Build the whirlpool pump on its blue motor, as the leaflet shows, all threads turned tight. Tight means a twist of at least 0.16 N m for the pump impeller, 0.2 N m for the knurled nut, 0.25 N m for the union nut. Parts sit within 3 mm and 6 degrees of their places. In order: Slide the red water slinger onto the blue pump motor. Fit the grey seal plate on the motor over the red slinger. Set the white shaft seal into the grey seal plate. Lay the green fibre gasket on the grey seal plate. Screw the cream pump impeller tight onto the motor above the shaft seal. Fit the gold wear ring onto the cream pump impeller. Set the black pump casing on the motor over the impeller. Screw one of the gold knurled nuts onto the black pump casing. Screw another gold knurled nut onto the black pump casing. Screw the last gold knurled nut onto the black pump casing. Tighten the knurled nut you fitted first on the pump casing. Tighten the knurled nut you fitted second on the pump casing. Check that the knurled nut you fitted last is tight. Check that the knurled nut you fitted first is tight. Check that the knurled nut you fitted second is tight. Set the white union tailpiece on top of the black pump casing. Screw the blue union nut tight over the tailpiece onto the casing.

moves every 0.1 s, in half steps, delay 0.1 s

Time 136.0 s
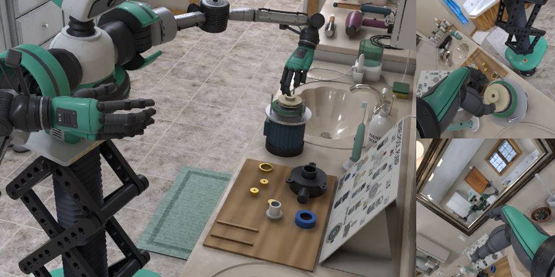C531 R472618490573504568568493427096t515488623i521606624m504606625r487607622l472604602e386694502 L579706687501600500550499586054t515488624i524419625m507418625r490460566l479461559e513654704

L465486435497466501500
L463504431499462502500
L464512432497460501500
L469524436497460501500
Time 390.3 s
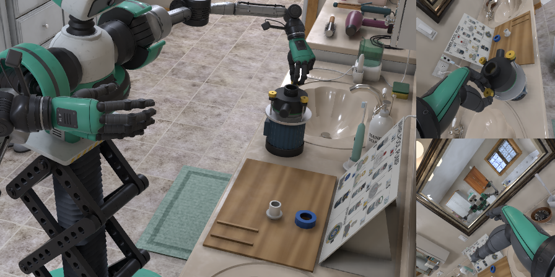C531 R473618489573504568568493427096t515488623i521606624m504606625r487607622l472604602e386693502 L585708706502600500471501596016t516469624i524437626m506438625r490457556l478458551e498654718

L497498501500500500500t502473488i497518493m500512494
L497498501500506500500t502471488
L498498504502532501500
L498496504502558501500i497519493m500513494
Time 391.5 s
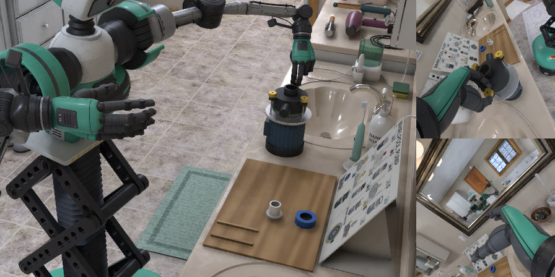C531 R472618489573504568568493427096t515488623i521606624m504606625r487607622l472604602e386693502 L585708706502600500501500600016t515469624i525437626m506438625r490457556l478458551e509651709

L497496503502532501500
L497496501502526501500
L497496501502512501500
hold
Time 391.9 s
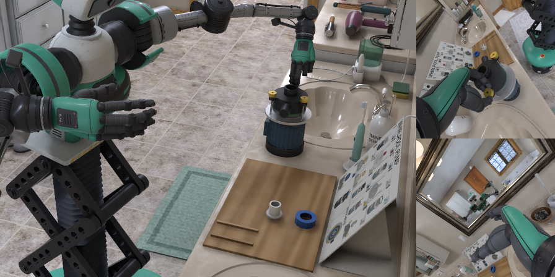C531 R473618489573504568568493427096t515488623i521606624m504606625r487607622l472604602e386693502 L585708706502600499517500599016t515469624i525437626m507438625r490457556l478458551e515652702

hold
L498498505502494501500t502478492i497514495m499510495
L499498508502486501500t501492498i499505499m500504499
L499498508500466500500t500501500i500499500m500499500
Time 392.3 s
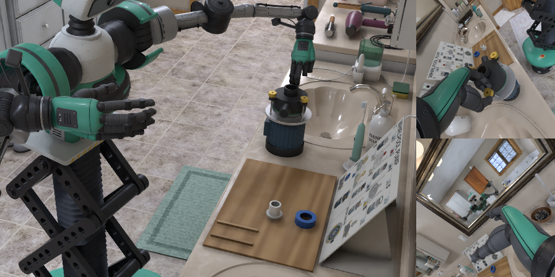C531 R472618489573504568568493427096t515488623i521606624m504606625r487607622l472604602e386693502 L585708706502600500513500599017t515469624i525437626m506437625r490457556l478458551e514652702

L499500506500446500500t500502500i500499500
L498500505500432500500t500502500i500499500m500499500
L497502501500418500500t500503500i500499499m500500499
L499502497499402497500t500506500i499494499m500498499r500501501l500501501
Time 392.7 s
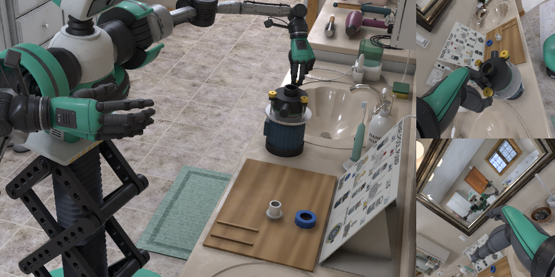C531 R472618490573504568568493427096t515488623i521606624m504606625r487607622l472604602e386693502 L584708707500600500470500595023t515471624i526434626m507431626r490457556l478458551e499654717

L502500496499394497500i499494499m500498498r500501502l500500503
L500496496499392497500i499494499m499497499r500502506l500501504
L501496494499396497500i499499500m500499500r500501504l501503504
L501496494500400496500r500501507l501502505
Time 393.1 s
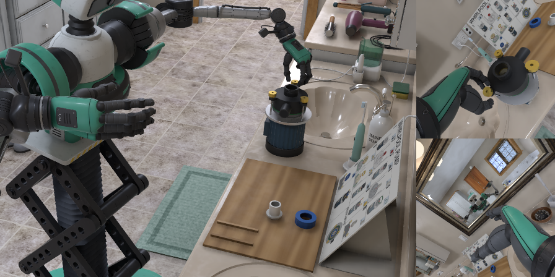C531 R472618490573504568568493427096t515488623i521606624m504606625r487607622l472604602e386693502 L584709706500600500418500558032t515476624i524428625m506429625r490459560l478459554e485660726

L502496496500404496500t500500501i499502501
L502498496499406497500
L502500496499406497500i500501500l500500501
L503500497501400498500r500500501
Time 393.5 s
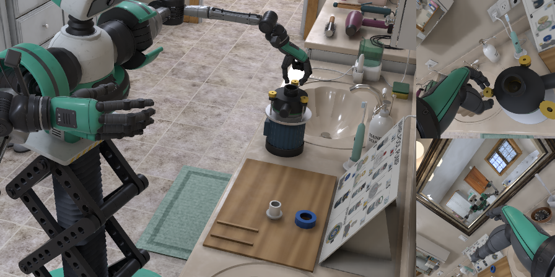C531 R472618490573504568568493427096t515488623i521606624m504606625r487607622l472604602e386693502 L584708706501600499401501486031t514476625i523430626m507430625r490459565l478461559e478658728

L503496499501408498500
L503496499501442498500l501500501
hold
hold
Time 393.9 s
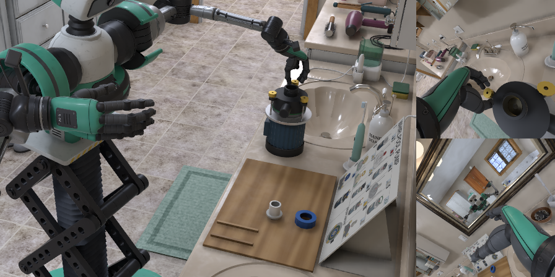C531 R472618489573504568568493427096t515488623i521606624m504606625r487607622l472604602e386693502 L584708706502600499416502446031t514476625i524430625m507430625r490459566l479461559e483657726

Lt501498500i500501500
Lt501494500i500505500m500504501
hold
Lt500494500i500505500m500505500
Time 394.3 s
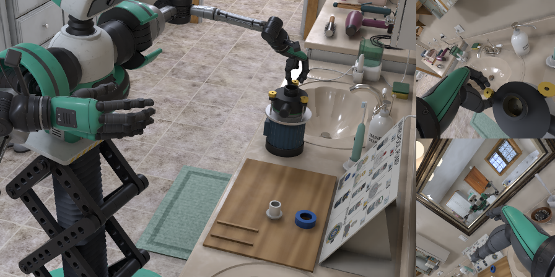C531 R472618490573504568568493427096t515488623i521606624m504606625r487607622l472604602e386693502 L584708706502600500416501446024t515472625i524434626m507432626r490459566l479461560e484656726

Lt500495500i500505500m500506500
Lt500500499i500506500m500506500
Lt500497499i500502499m500502499
Lt501484495i499507497m499506496r500500498l500500498
Lt503471489i498512495m499511494r500500497
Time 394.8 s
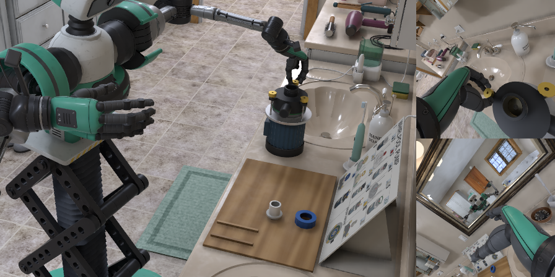C531 R472618490573504568568493427096t515488623i521606624m504606625r487607622l472604602e386693502 L584708706502600500416502446020t515472625i524437626m507437626r490459566l479461560e484656726

Lt504466485i497516494m499514493l501500497
Lt504467486m499514494r500500497
L500498500499504502500t505469487r500500497l501499497
L500498500501512503500
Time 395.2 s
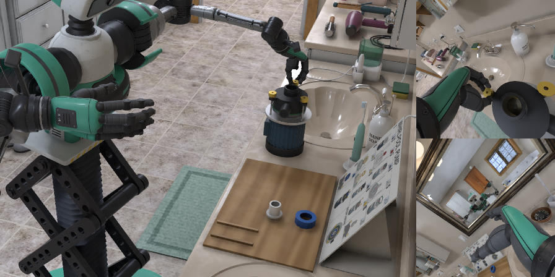C531 R472618490573504568568493427096t515488623i521606624m504606625r487607622l472604602e386693502 L584708706502600500416501446016t514468624i524437625m506437625r490460563l479461557e484656726

L500498500501530503500r500500497l500500498e488506503
L500498500499546502500l500500498
L500498500500540500500
L500498500500520500500t501469486i497517494r500499497l500499498
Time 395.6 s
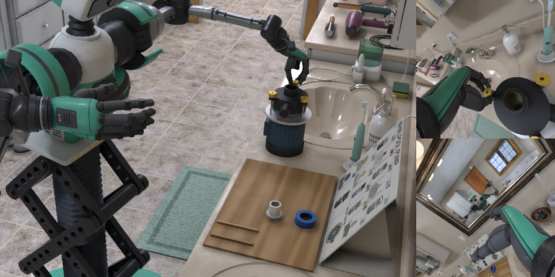C531 R472618490573504568568493427096t515488623i521606624m504606625r487607622l472604602e386694502 L584708706500600500407500463016t517468624i524437625m505438625r490460560l479460554e481657727

hold
hold
L501500498500530500500t499469487r500499499l500499499
L501500498500554500500
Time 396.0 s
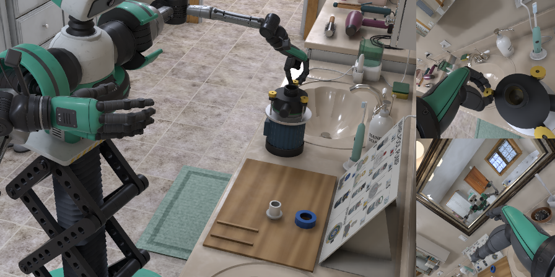C531 R472618490573504568568493427096t515488623i521606624m504606625r487607622l472604602e386693502 L584708706500600500404500472015t518468624i524437625m505438625r490459557l478459552e479657728

L500498500498544499500e487506505
L500498500498518499500t499469487r500499499
hold
hold
